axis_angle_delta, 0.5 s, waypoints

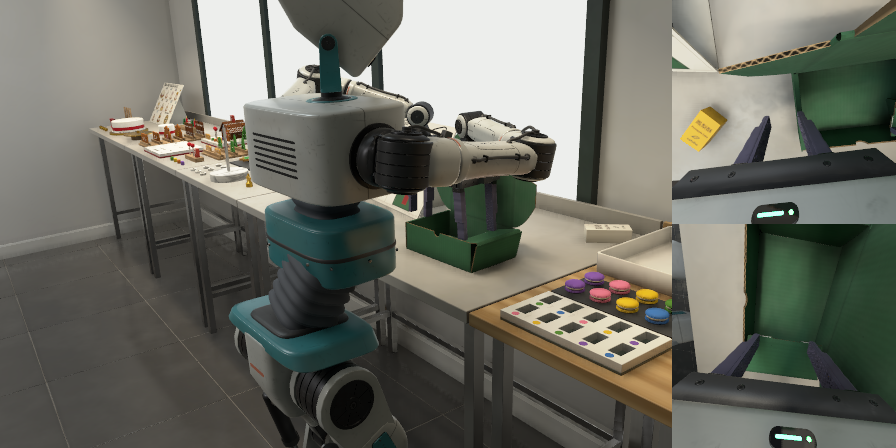R 475 10 79, 0 -8 -100, 100 2 0, 90. L 473 221 89, 0 4 -100, 2 -100 -4, 50. Base. Camera -600 -1045 582, 51 81 -30, 83 -55 -6

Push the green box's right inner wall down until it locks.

right position: -0.4 -0.9 2.8; rotation: 1.00 0.06 0.00 6.1; gripper: 8.9
left position: 0.0 0.0 -1.0; rotation: 0.93 0.34 0.11 0.6; gripper: 5.0
base: 0.0 0.0 0.0
